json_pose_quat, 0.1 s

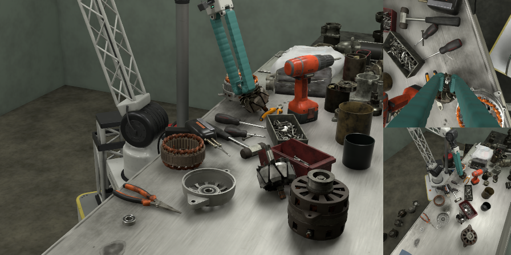R 374 270 98, 34 20 -92, -88 -29 -39, 16. Camera 1947 -485 715, -86 31 -41, 34 94 0
{"arm": {"position": [0.374, 0.270, 0.098], "rotation": [0.183, -0.800, 0.566, -0.081], "gripper": 0.016}}

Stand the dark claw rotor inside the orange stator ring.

{"arm": {"position": [0.375, 0.272, 0.101], "rotation": [0.146, -0.765, 0.626, -0.052], "gripper": 0.000}}
